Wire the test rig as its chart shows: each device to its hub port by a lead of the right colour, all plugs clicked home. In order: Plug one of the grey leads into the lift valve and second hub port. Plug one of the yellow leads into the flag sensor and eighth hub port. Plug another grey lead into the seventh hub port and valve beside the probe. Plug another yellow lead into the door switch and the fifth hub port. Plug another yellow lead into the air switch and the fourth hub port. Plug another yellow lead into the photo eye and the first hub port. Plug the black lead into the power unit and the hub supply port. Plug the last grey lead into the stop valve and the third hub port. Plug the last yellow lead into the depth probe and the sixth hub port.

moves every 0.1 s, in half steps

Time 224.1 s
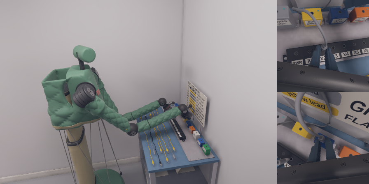C525 R608759626539582542573500431014e465744578 L576765643556582487478500403013e426763651

R496506498 L496506498
R494514498 L496514498
R496516500 L496516498
R497514501 L496514498
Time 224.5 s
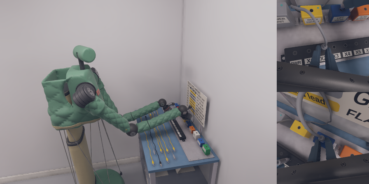C525 R608763626539582542573500431014e464745577 L576768643556582487478500403013e425763651

R498514499 L498514499
R496516498 L498516499
R496522498 L498520499
R498526499 L498526499
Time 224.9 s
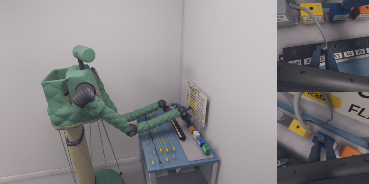C525 R607765626541581542573499431014e464745577 L576770643557581487478500403013e424764651

R499528497 L498528499
hold
R499506497 L498506499
R498494499 L498494499
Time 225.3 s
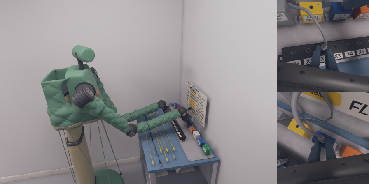C525 R607766626540581543573500431014e464745577 L576771643557581487478500403013e424764651

R498490499 L498492499
hold
R498492499
hold
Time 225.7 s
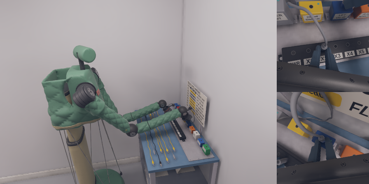C525 R607766626539582542573500431014e464745577 L576771643556582487477500403013e424764651

hold
L496494498500500500500
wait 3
R498494499501500498510 L496494500500500500510
R498494499501500498507 L496494500500500500507
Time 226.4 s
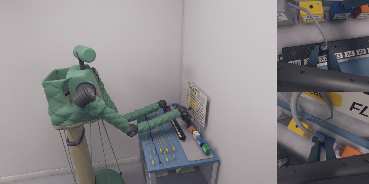C525 R607766626539582541573500431014e464745577 L576770643555582487478500403021e424764651

hold
L498500499
R495490496501500498500 L493494501499500497500
R487466488502496494500 L475478507501500492500
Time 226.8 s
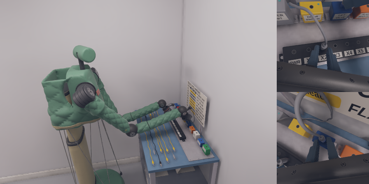C525 R607764625540582542573500432021e464746577 L575769644557581487478500403020e424764651

R479446483502494486500 L458464513506500481500
R475438477499496465500 L453460515515498467500
R474444474496500451500 L456464519524494458500
R476452473489506446500 L462470524533488455500
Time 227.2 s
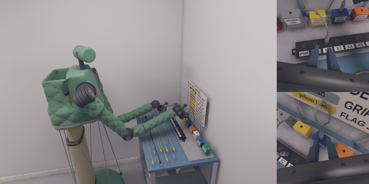C525 R603754621555572542573484433021e455753573 L567763647571570495481514403020e409769653

R479460472484512448500e436540487 L469476524540486460500
R478464469479514455500e440534493 L471480523546484467500
R476466464473514465500e455524495 L474480522551484475500
R475464460466514478500e473512498 L473482519554484483500
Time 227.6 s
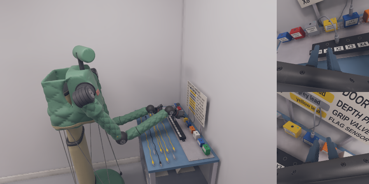C525 R598745614579555525556450433021e441761570 L560758652585547525499550413020e395773651

R474468453464516494500e495502502 L474484522554484494500
R472468446461520512500 L474490526554480505500
R471470439460524525500 L476490533550478514500
R465472432461526532500 L477492536547476521500
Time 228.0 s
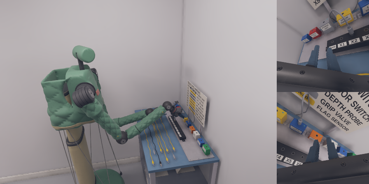C525 R592739602575566497552438442021e442760571 L555756658577536552505578438020e393773648

R455476430463526537500 L475492541545476527500
R448478436465524538500 L474490543541476532500e541494510
R443482443465522538500 L475490546538478539500e546492519
R445492450466516531500 L475492550534480544500
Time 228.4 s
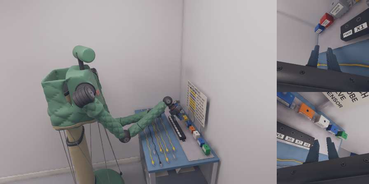C525 R583736589555578469559438448021e448757571 L551755667559535573491592463020e398772649

R448504457467510528500 L476492553530484549500
R452518463467502523500 L477498551525488551500
R457528467466496521500 L482500551519492553500
R462536467465490518500 L483504553514496555500
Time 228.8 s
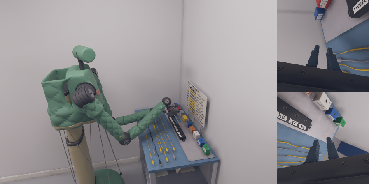C525 R574740582544575450568436464021e449758564 L547755678539540583459588477020e405771651

R464540466465486516500e474518474 L482506560512500557500
R465542460465484516500e463520485 L483508564509502558500
R463542459465484518500e457522493 L481510568505502556500
R464540451461482521500e462520476 L479510573503502557500
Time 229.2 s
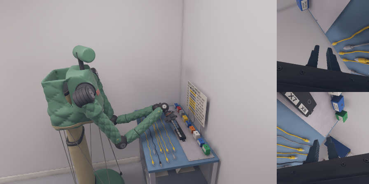C525 R567749574542566437579439488021e441763558 L543758691522548585427566482020e410769657

R463542446462482524500e465520464 L478512575503504557500
R463544437463482526500e462518467 L477516577500506558500
R460548434466486530500e462516467 L477520579498506558500e530490538
R455556426469490535500e457516483 L474526585495506556500e526490515
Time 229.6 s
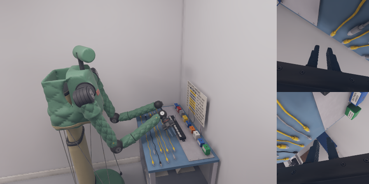C525 R559759560538556426589456512021e431768551 L539762708504554584406530485020e414768666

R458560429477496536500e465512490 L472536575493506549500e518494488
R461560447487502532500e470508520 L471542551494504536500e507498488
R470544466494506521500e480502539 L475536529496502520500
R483524489e491500537 L487520512
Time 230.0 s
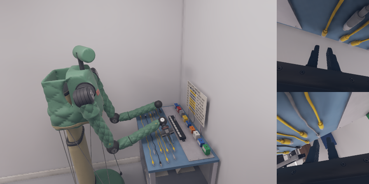C525 R552771550526556421596476514021e422770553 L534770718493557582401507487020e414768665

L494504504
R497498501 L498498499500500500500
L499496497
hold
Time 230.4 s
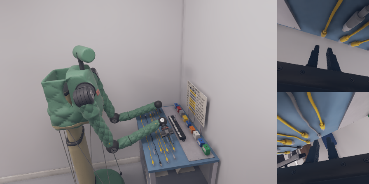C525 R552771551526555421596476514021e421770555 L534771718493557582401507487020e414768665

hold
hold
R499496497 L497496497
hold
L497496497
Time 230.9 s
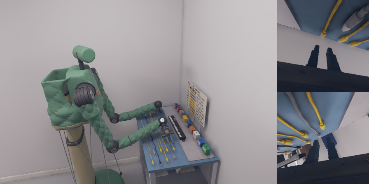C525 R552771550526555421596476514021e422770555 L533770717493557582401507487020e414768665

hold
hold
R509510493499502519500e527488539 L504510506500500506500
R522524489496502535500e549478554 L508526512498500510500
R524536488496502535500e553478534 L508538516498502510500
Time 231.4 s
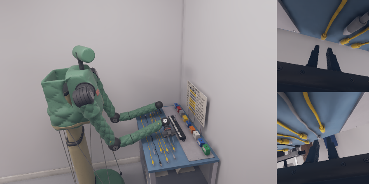C525 R555774549516557420599491513021e425768560 L535774719491558581401503487020e415768666

R517540485496500526500 L506542517500502506500
R505534483498500514500 L500534515
R500524485 L495524511
R497514490 L493512506500500500500
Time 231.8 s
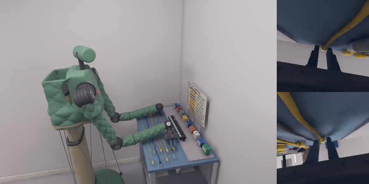C525 R557781546510557419599501513021e429767560 L535781722490557581401500488020e415768667

R498506495501500498480 L496506500500500500479
hold
L500500500
hold
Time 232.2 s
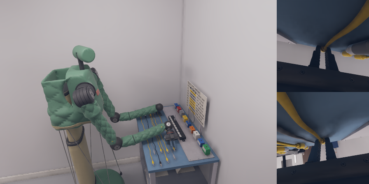C525 R557782546511557419599500513014e429767560 L535782722490557581401500488013e415768668

hold
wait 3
R497476501503500503500 L500476489494498509500
R498452504505500504500e517490528 L503450477492496514500e545484462
R500428504513504490500e512488539 L512426455502490496500e545482432
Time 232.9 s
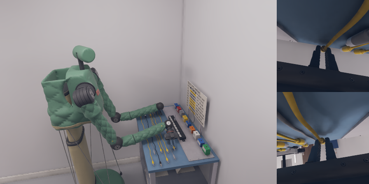C525 R557777546510559420599502513014e430767562 L536778720486559580401495487014e419767665

R497424501521510476500e509492532 L515422437514486471500e528488431
R499426493524514467500e510496508 L516424433519486454500
R499438491527516466500e511496505 L516436440515486448500
R502450490529516466500e511494500 L517448447508488447500e503496477
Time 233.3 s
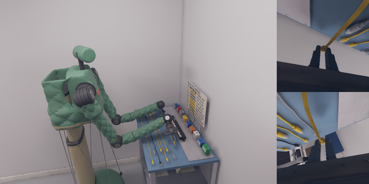C525 R557764546516569430598480503014e430766566 L539763708494554584405523478014e420766653

R504454491531516467500e514496493 L518452451503490445500e503498493
R505458489532518470500e515494500 L520456456496492446500e502500501
R503458488535518473500e518494503 L519454458488492445500e505498504
R505456489537520474500e521492502 L521452459481492447500e509496504
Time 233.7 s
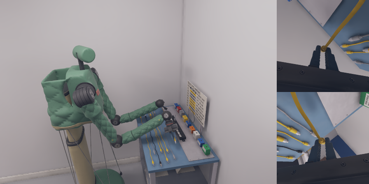C525 R559755544525579444591461484014e431766566 L544754698509555583423556471014e419766652

R503456486537520474500e522492498 L520454461478492448500e513494499
R505458487538522475500e524490503 L524456462473490450500e518492492
R505460487538522476500e524488514 L525458465469490455500e524490499
R508458486539524477500e529486518 L529456466463490459500e532486500
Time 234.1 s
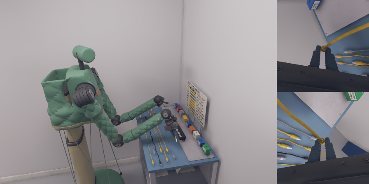C525 R560748541532586461580454462014e434764567 L548747692523563574446572456014e421765651

R509462489541524480500e530486506 L532460468461490463500e539484494
R511464489540528482500e532486500 L540460466457488467500e551476486
R513466490542530482500e533486498 L545460464455488473500e560472490
R514470493545532486500e535484504 L553460459450488480500e574462489
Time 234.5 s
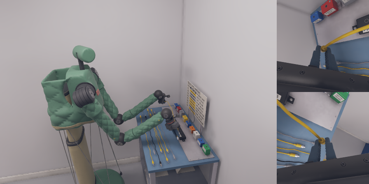C525 R563740539539590482561460432014e439762568 L557738683536575554471565430014e429761649

R517476500544532488500e535484505 L560464453448490485500e580458489
R520480515542532491500e533480514 L569464435447494492500e585450491
R523488529542530493500e529482514 L574466418450498495500e584446484
R523494544538522496500e523484513 L575470401457502495500e575448491
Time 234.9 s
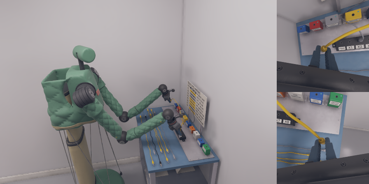C525 R567737540543590499544478413014e444759571 L570732673540587530479541411014e444752646

R520500558530514499500e515492506 L571478389462506498500e563452482
R516506567522508498500e506496500 L564488384471512497500e552460493
R517512574518502499500e501502492 L563496377474516496500e545464496
R517520576514498497500e496506488 L558508379478518495500e539472511
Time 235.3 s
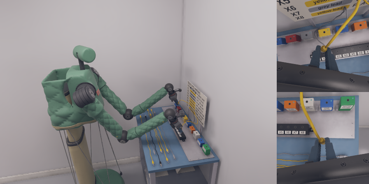C525 R572739554544589514535498406014e445759571 L587729646543590504474516405014e455745644

R519524577511494494500e495504496 L557516381480522492500e536474519
R522528578508490490500e490510483 L558528383480526490500e532476517
R525530577507486488500e489508478 L559536386479530487500e526476495
R527540571504484484500e488508487 L558548390480532485500e526478506
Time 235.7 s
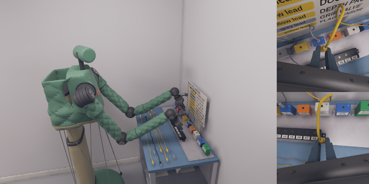C525 R577745569547585522540502408014e441761568 L600734622547587484458505409014e460740646

R530546570504482484500 L555564395481532484500e525480512
R530558560501486492500 L545586426487526488500
R526566547499488497500 L534600449494522493500
R518566529 L518596471498514499500
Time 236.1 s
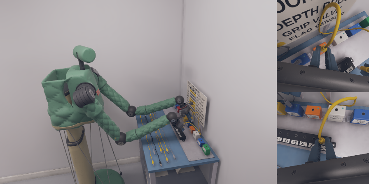C525 R583757582550582529549500413014e439762569 L610751605548581467442501418014e463738646

R508554512 L506572490499508502500
R500530504 L499540497
R496508500 L497514503
hold
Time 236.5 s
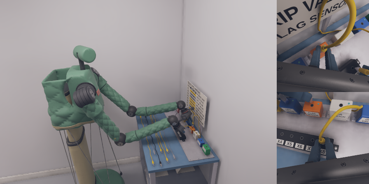C525 R585765583550582529550500414014e437763568 L612761603546582465439500420014e463738646

L497498503
hold
hold
R499498502
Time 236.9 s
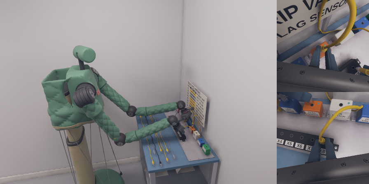C525 R585765583550582529550500414014e438763568 L612761603546582465439500421014e463738646

R498496504 L498496504
R498496504
hold
hold
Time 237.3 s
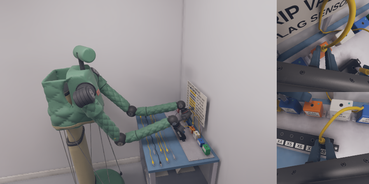C525 R585765583550582529550500414014e438763568 L612761603546582465439500421014e463738647

R497506503 L496506500
R497514503 L496514500502500501500
R497518503 L495516502
R497514501 L497512503
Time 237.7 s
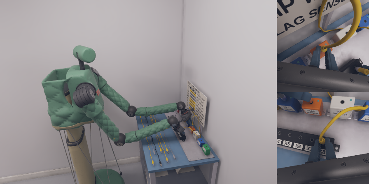C525 R585769584550582529550500414014e437763568 L611764603545582466439500421014e463738647

R497514501 L497514503
R497516503e507496505 L497516501
R497520503 L497522503
R497526503 L497526503
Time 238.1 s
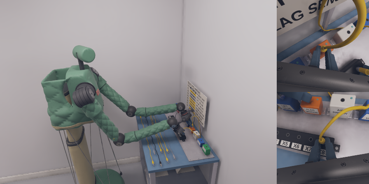C525 R585770584551581529550499414014e436763569 L611766603547581465439501421014e462738647

R497528503 L497528503
hold
R497508501 L497506501
R497494501 L497494501
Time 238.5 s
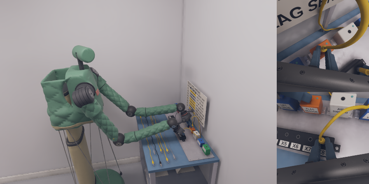C525 R585771584551581529550499414014e435763568 L611767603547581465439501421014e462738647

R497492501 L497490501
hold
hold
R497494503 L495492502
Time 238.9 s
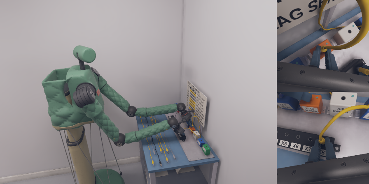C525 R585771584550582529551500414014e436763568 L612767603545582466439500421014e463739647

hold
hold
L495494502
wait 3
R497494503500500500510 L495494502500500500510
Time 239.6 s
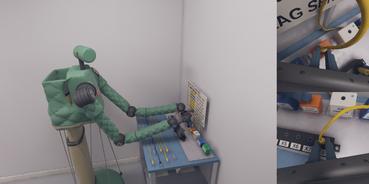C525 R585771584550582529550500414014e436763569 L611767603546582466439501420014e462739647

R497494503500500500507 L495494502500500500507
hold
hold
R493494497501498498500 L494490504500500500500
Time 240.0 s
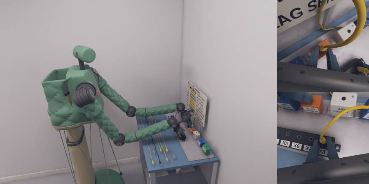C525 R584771584550582529551500414021e436763569 L611766603546582466439501420021e462739647

R477480487500496496500 L487468510500500494500
R465468479497492490500 L481448516503498482500
R461462478495490481500 L477442519510494465500
R464466481493490474500 L475446520516488455500
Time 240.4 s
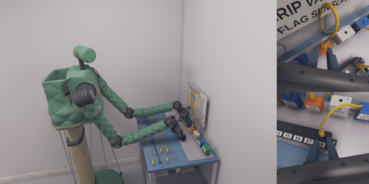C525 R578765580556577530555493417021e430766565 L608757606560575471443515419021e456745649

R470472484489490469500 L474454522524484451500
R478476485484490470500 L476460523529482456500
R483480484480492470500e463516470 L477468525534480458500
R481484484477494471500e461514473 L474470526539480462500
